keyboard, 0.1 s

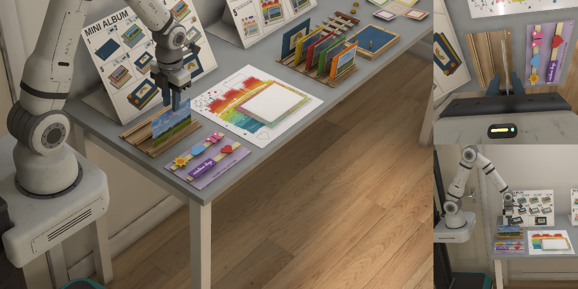R -113 1163 1562, 0 100 -1, 74 0 -67, 25. Base. Camera 1286, 1 64 77, 100 -1 0

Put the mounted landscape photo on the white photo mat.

> f5 x3
